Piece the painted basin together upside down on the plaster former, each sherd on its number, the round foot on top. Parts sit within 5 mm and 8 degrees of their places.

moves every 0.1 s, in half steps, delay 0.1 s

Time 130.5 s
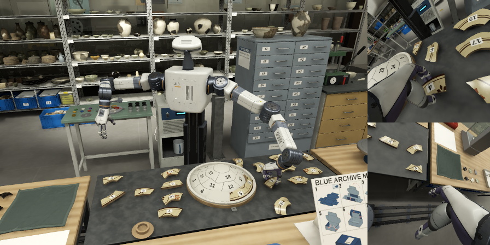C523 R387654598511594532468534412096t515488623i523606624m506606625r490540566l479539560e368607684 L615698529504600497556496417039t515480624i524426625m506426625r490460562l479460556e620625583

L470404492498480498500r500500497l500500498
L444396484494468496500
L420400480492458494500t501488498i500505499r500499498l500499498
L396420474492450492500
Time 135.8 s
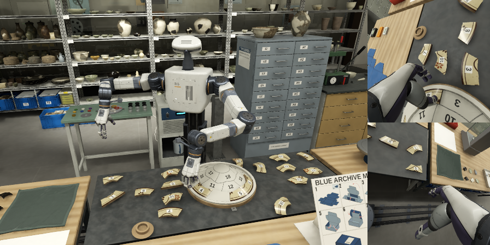C523 R387654598511594532468534412096t515488623i523606624m506606625r490540566l479539560e368607684 L506681509516595527546469583047t515484624i524422625m506422625r490460566l479461559e580629559

L432490564466416510500
L434494562470424506500
L434494558474432502500
L446504548480448498500
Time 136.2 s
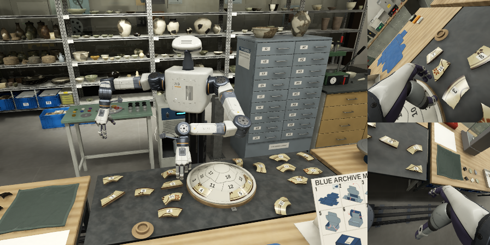C523 R387654598511594532468534412096t515488623i523606624m506606625r490540566l479539560e368607684 L492680522499600509495491600047t515484624i524422625m506422625r490460566l479460559e575635561

L460514536486464498500
L480518518492482498500
L494512508
hold
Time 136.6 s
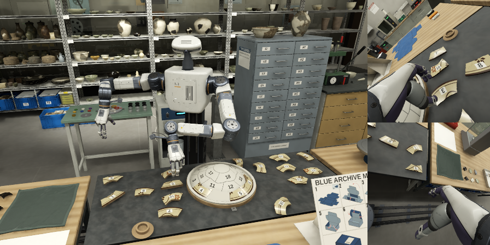C523 R387654598511594532468534412096t515488623i523606624m506606625r490540566l479539560e368607684 L485682528500600499473501596047t515484624i524422625m506422625r490460566l479460559e562640562

hold
hold
L494522498t500505500i500496500m500495500e494502500
L490546496e490512506
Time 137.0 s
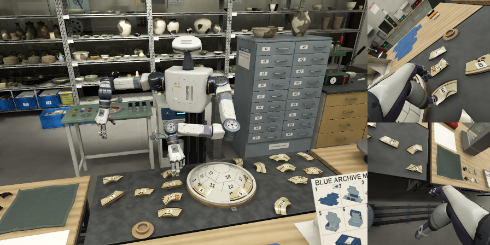C523 R387654598511594532468534412096t515488623i523606624m506606625r490540566l479539560e368607684 L485682528500600499473501596048t515485624i524422625m506422625r490460566l479460559e561641562

L488562498502498500500e488520510
L490560498t500501500e490522512
L496556500500500502500i500499500e494520512
L498546500
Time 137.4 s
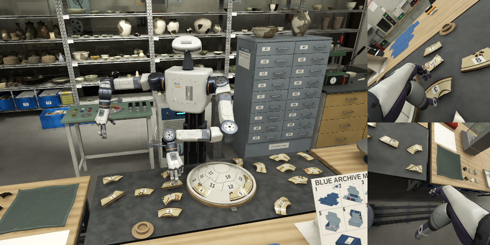C523 R387654598511594532468534412096t515488623i523606624m506606625r490540566l479539560e368608684 L483694527500600500472500596056t515489624i524418625m506418625r490460566l479460559e559644563

L500534500
L500526500500500500500
hold
L500506500
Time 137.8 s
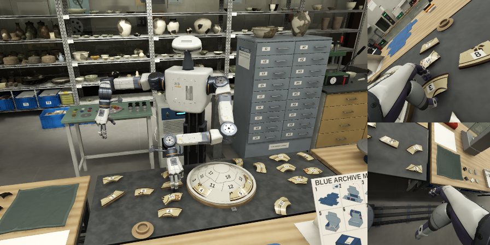C523 R387654598511594532468534412096t515488623i523606624m506606625r490540566l479539560e368607684 L483701527499600500473500596056t515489624i524417625m506418625r490460566l479460559e559647565

L500500500
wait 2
L500500500
Lt500495500i500505500m500505500
hold
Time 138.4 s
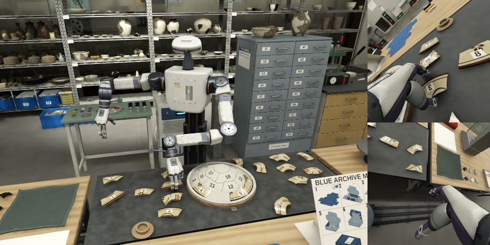C523 R387654598511594532468534412096t515488623i523606624m506606625r490540566l479539560e368607684 L483701527499600500473500596056t515489624i524417625m506418625r490460566l479460559e559647566

Lt500495500i500505500m500505500
Lt500496500i500505500m500505500
Lt500501500m500505500
Lt500498500i499500500m500501500
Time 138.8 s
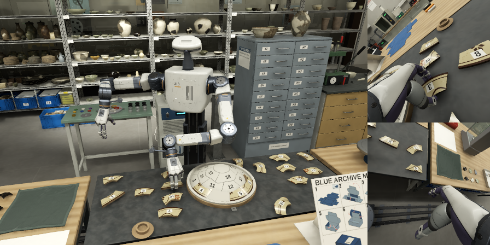C523 R387654598511594532468534412096t515488623i523606624m506606625r490540566l479539560e368607684 L483701527499600500473500596047t515485624i524423625m506423625r490460566l479460559e559647566

Lt501492499i500501500m500501499r500500498l500500499
Lt501487499i500502500m500502499r500500497l500500497
L500496500i500504500m500504499r500500497
L500476500t500488498i499507499m500507498r500500497l501500498
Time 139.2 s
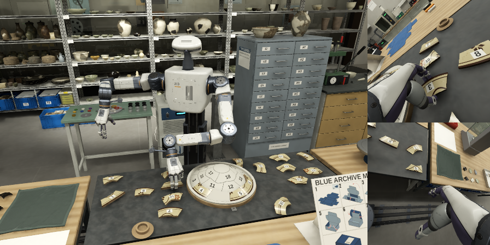C523 R387654598511594532468534412096t515488623i523606624m506606625r490540566l479539560e368607684 L483701527499600500473500596045t515484624i524423625m506423625r490460564l479460558e559647566

L502452500500504500500m500508498r500500497l501499498
L506438498506524500500r500500497l501499498
L512440498512548502500r500500497l500500498e556458480
L522450498518572500500r500500497l500500498e578452482
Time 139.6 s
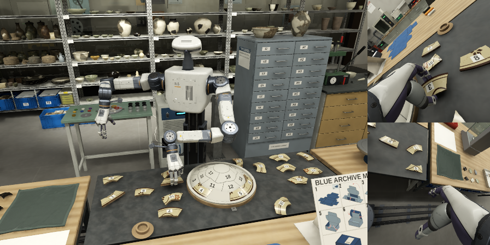C523 R387654598511594532468534412096t515488623i523606624m506606625r490540566l479539560e368607684 L483693527499600501479499598044t515483624i523424625m506424625r490460561l479460555e561644564

L528462500522584498500e582452488
L532472500524592494500m500506499r500499498l500499498e572454492
L532478502522594492500e556456494
L530486504520592490500
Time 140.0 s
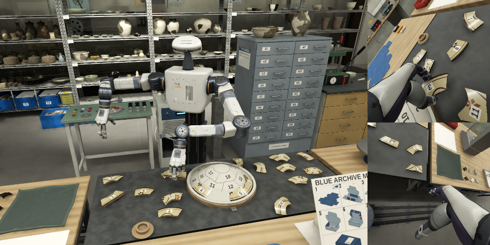C523 R387654598511594532468534412096t515488623i523606624m506606625r490540566l479539560e368608684 L489685528506599515534484593044t515483624i523424625m506424625r490460558l479459553e576634561

L532488504518594486500i500506499r499499499l500499499
L534490504514592482500
L534492506510590482500
L534496508508582482500t501488498r500498499
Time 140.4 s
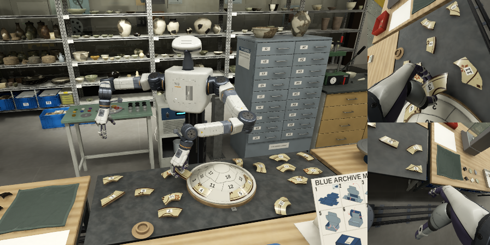C523 R387654598511594532468534412096t515488623i523606624m506606625r490540566l479539560e368608684 L496682529527595516580469552044t515483624i524424625m507424625r490458557l478458551e581628559

L534502508506570484500
L530512506502550488500
L524520504500532492500
L516516502500516496500
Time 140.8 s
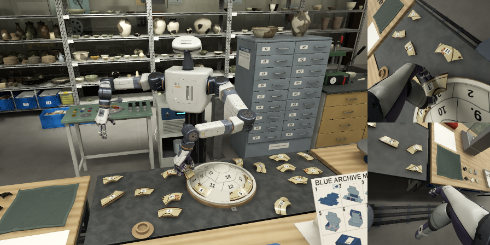C523 R387654598511594532468534412096t515488623i523606624m506606625r490540566l479539560e368608684 L503683529542591503591458508044t515483624i524424625m507424625r490457556l478458551e580626558

L506506500500506498500
hold
hold
L500498500
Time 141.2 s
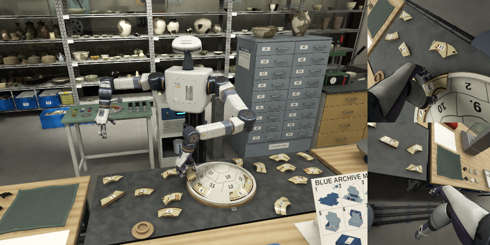C523 R387654598511594532468534412096t515488623i523606624m506606625r490540566l479539560e368608684 L505685530544590500590456501044t515483624i524424625m507424625r490457556l478458551e581626559

Lt502488498
hold
hold
L500498500
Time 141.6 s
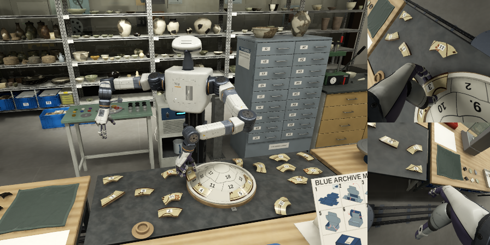C523 R387654598511594532468534412096t515488623i523606624m506606625r490540566l479539560e368608684 L505685530544590500590456501044t515483624i524424625m507424625r490457556l478458551e581626559

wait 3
L510510500
L518522500
L524528502
L520526502
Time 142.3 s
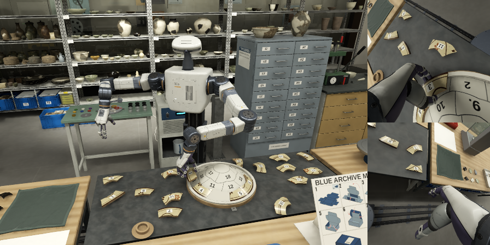C523 R387654598511594532468534412096t515488623i523606624m506606625r490540566l479539560e368608684 L507686530544590500590456501044t516483624i524424625m507424625r490457556l478458551e582627559

L514522502502500500500
L510516500
L506508494500496500500
L504504492500494500500
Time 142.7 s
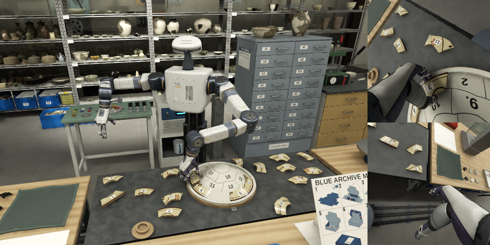C523 R387654598511594532468534412096t515488623i523606624m506606625r490540566l479539560e368608684 L511691530544590501590456501044t516483624i524424625m507424625r490457556l478458551e584629561

hold
hold
hold
Lt500494500i500503500m500504500
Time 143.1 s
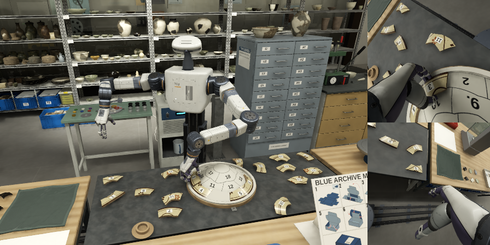C523 R387654598511594532468534412096t515488623i523606624m506606625r490540566l479539560e368608684 L511692529544590502590456503044t516483624i524424625m507424625r490457556l478458551e585629561

Lt501500500i500501500m500501500
Lt500502500i500498500m500498500
Lt500503500i500496500m500496500
Li500497500
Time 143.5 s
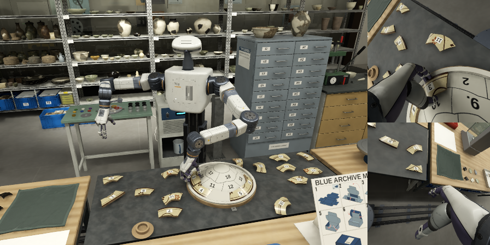C523 R387654598511594532468534412096t515488623i523606624m506606625r490540566l479539560e368608684 L511692529544590502590456503047t516485624i524423625m507423626r490457556l478458551e585629561

Lr500501501l500501501
L498498500r500501502l500500503
L496496500r500502506l500501504e498490496
L494492500r500501504l501503504
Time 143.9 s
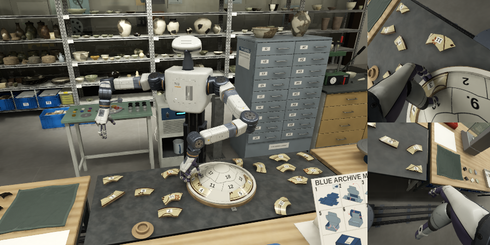C523 R387654598511594532468534412096t515488623i523606624m506606625r490540566l479539560e368608684 L511691529544590502590456503052t516487624i524420625m507420626r490458557l478458552e585629561

L494488500r500501507l501502505
L486480496r500501505
L474466490500496502500t499500500r500501503l500500502
L464460470498482506500r500500501l500500501
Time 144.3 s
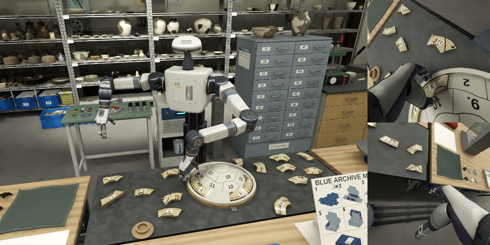C523 R387654598511594532468534412096t515488623i523606624m506606625r490540566l479539560e368607684 L509689529544590502590456503052t516487624i524420625m507420626r490460565l479461558e583627560

L458464440496458512500
L458474414494436518500
L460482404490420522500
L464488404484412524500
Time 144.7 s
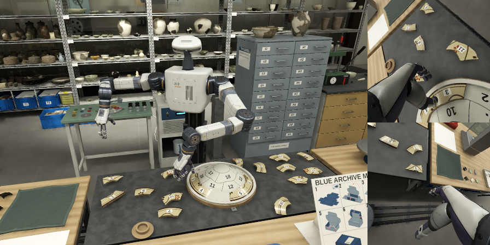C523 R387654598511594532468534412096t515488623i523606624m506606625r490540566l479539560e368607684 L501682518535593510589464528052t515487624i524420625m507420626r490460566l478461559e577625558

L468492406480408522500
L468494410476408518500e464500494
L466494410474410514500e446498492
L462494412474416510500e426498492
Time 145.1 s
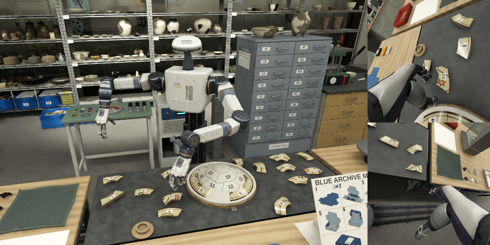C523 R387654598511594532468534412096t515488623i523606624m506606625r490540566l479539560e368607684 L493680499512598514558482579052t515487624i524420625m507420626r490460566l478461559e571626557

L464498416476428506500e408498494
L470506428480444502500e410496500
L480516448486464500500
L488518470492480498500
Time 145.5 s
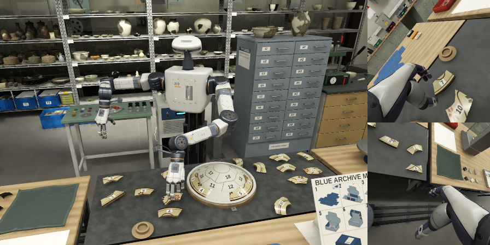C523 R387654598511594532468534412096t515488623i523606624m506606625r490540566l479539560e368607684 L486680482503600502511497599052t515487624i524420625m507420626r490460566l478461559e554625556

hold
L500504498498498500500
hold
hold
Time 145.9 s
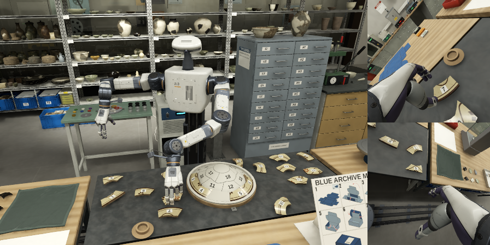C523 R387654598511594532468534412096t515488623i523606624m506606625r490540566l479539560e368607684 L484682478503600499502501600052t515487624i524420625m507420626r490460566l478461559e547626556

hold
hold
L498500500
hold
L498500498
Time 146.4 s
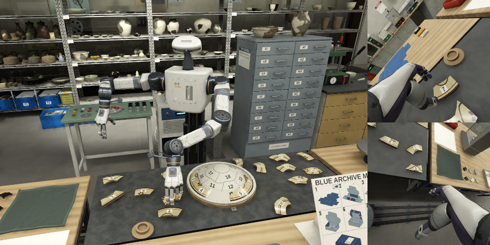C523 R387654598511594532468534412096t515488623i523606624m506606625r490540566l479539560e368607684 L484682478503600499502501600052t515487624i524420625m507420626r490460566l478461559e547626556

hold
hold
hold
L494522500t500503500i499496500m500496499
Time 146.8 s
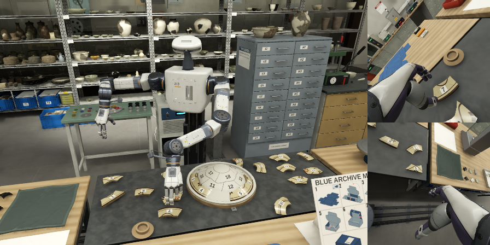C523 R387654598511594532468534412096t515488623i523606624m506606625r490540566l479539560e368607684 L484682478503600499503501600052t515487624i524420625m507420626r490460566l478461559e547626556

L488544498
L486562498i500497500
L490562498
L494558500
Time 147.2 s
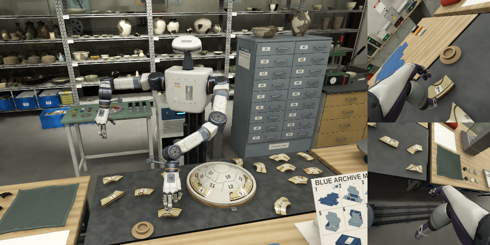C523 R387654598511594532468534412096t515488623i523606624m506606625r490540566l479539560e368607684 L482691477503600499503501600058t515490624i524416625m507416625r490460566l478461559e542628558

L498546500
L500534500
L502524500
L500512500
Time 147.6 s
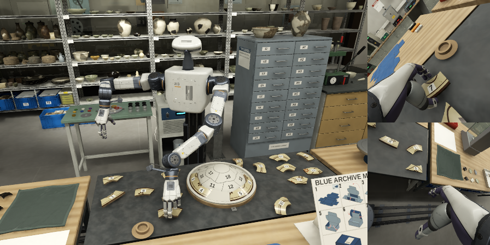C523 R387654598511594532468534412096t515488623i523606624m506606625r490540566l479539560e368607684 L481700477503600499503501600059t515490624i524416625m507416625r490460566l478461559e537632561

hold
L500500500
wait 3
Lt500494500i500505500m500505500
hold
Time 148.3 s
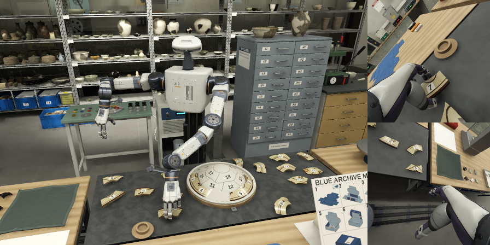C523 R387654598511594532468534412096t515488623i523606624m506606625r490540566l479539560e368607684 L481701477503600499503501600058t515490624i524416625m507416625r490460566l478461559e536633561

Li500505500m500505500
Lt500496500i500505500m500505500
Lt500499500i500501500m499500500
Lt501494500i499502500m499501500r500500499
Lt501489498i499503499m500503499r500500497l501500497
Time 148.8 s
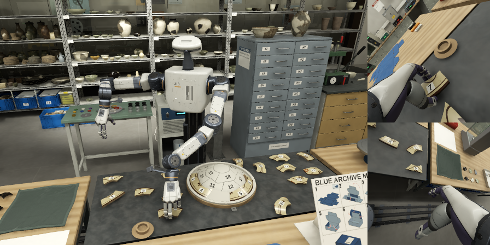C523 R387654598511594532468534412096t515488623i523606624m506606625r490540566l479539560e368607684 L481701477503600499503501600050t515486625i524422626m506421625r490460566l478461559e537633561

Lt501488498i499505499m500505499
L500496500t501488498i500507499m500506499r500500497
L500472500t500489499r500500497l501500498
L498442498500504500500l500499498
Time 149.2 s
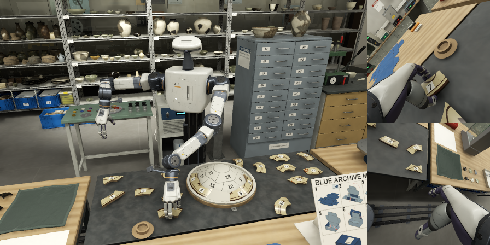C523 R387654598511594532468534412096t515488623i523606624m506606625r490540566l479539560e368607684 L481701477503600499503501600048t515484624i524421625m506421625r490460562l479461556e537633561

L496408492494524500500m500506499r500500497l500500498e554466474
L490388488490548502500l500500498e570458472
L488384486486572504500r500499497l500499498e578460476
L486388490484586506500e572466484
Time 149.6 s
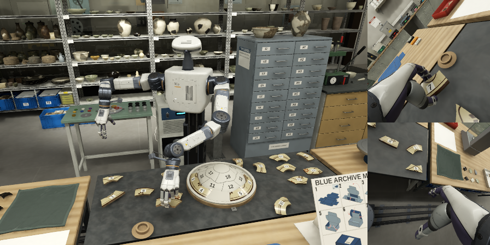C523 R387654598511594532468534412096t515488623i523606624m506606625r490540566l479539560e368608684 L480682476502600494525506597048t515485624i524422625m507421625r490460559l479460553e546627557

L494416522482594510500e590488494
L502444564484596514500r499499499l500499499e608508506
L514474588486594516500e604526516
L518486592490590518500
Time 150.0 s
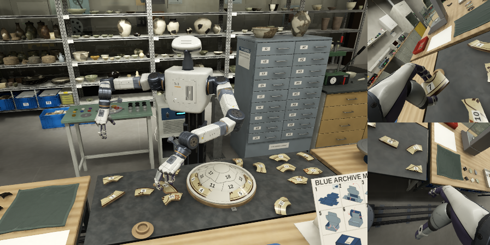C523 R387654598511594532468534412096t515488623i523606624m506606625r490540566l479539560e368607684 L478666483488598485578519560048t515485624i524422625m507422625r490459557l478459552e564624555

L522492592494590520500r500499499l500500499
L522490598496594520500
L526488604498594522500
L528484604502586522500
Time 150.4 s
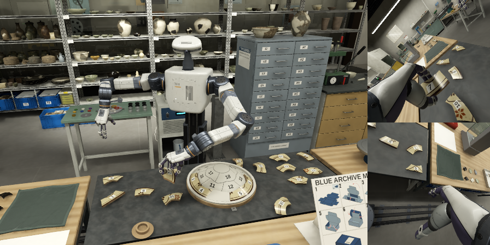C523 R387654598511594532468534412096t515488623i523606624m506606625r490540566l479539560e368608684 L482664502468595494595532501048t515485624i524422625m507422625r490458556l478458551e577631559

L528486594504572518500
L522492574504550510500
L514500550504530506500e504502502
L506504526504514502500
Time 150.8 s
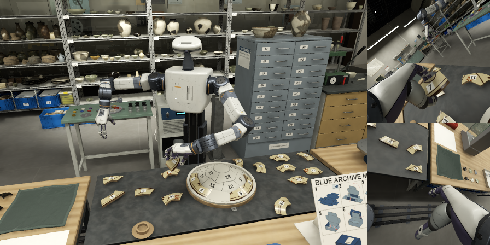C523 R387654598511594532468534412096t515488623i523606624m506606625r490540566l479539560e368608684 L487661520460591511582541461048t515485624i524422625m507422625r490458556l478458551e578635562

L502502508
hold
hold
R500500498 B501500502
B501499508
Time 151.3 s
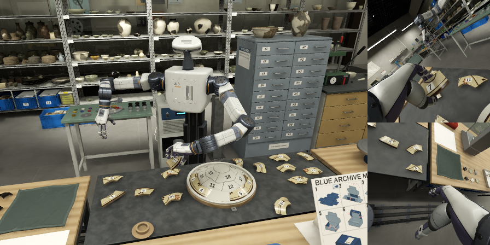C523 R387654598511594532468534412096t515488623i523606624m506606625r490540566l479539560e368607684 L488662522459590514581542459048t515485624i524422625m507422625r490458556l478458551e579635562

R500500498 L500500498 B501497519
B502496532
B503495543
B504493553
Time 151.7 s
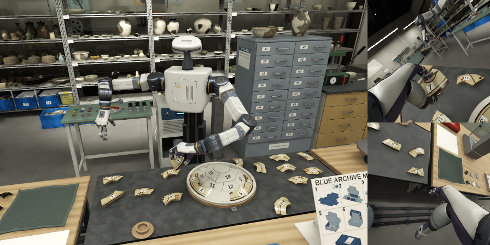C523 R390654591510594533473534410096t515488623i523606624m506606625r490540566l479539560e367607676 L494662521459590512583542463048t515485624i524422625m507422625r490458556l478458551e584635565

L502500498 B504491562
B504490570
B504489574
B504488578
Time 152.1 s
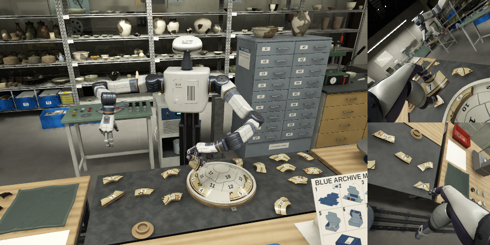C523 R402654570504594534489534407096t515488623i523606624m506606625r490540566l479539560e365608650 L517662519457590504588542478048t515485624i524422625m507422625r490458556l478458551e597635579

B503487581
B502487580
B502488578
B501488576
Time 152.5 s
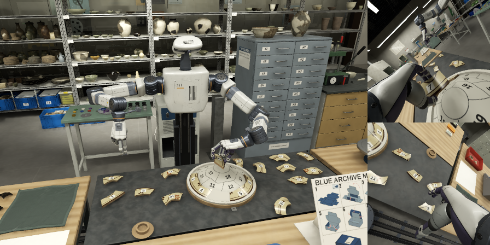C523 R423654548496594534511535407096t515488623i523606624m506606625r490540566l479539560e368608617 L547662525457590494590543499048t515485624i524422625m507422625r490458556l478458551e611635601

B500489572
B500490564
B499492554
B499493545
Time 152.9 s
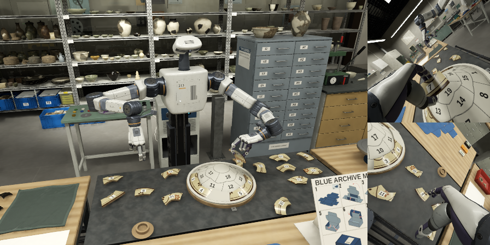C523 R446654533489594533530535411096t515488623i523606624m506606625r490540566l479539560e378608589 L572662537460590486589543518048t515485624i524422625m507422625r490458556l478458551e618635625

B499495535
B499497524
B500498512
hold
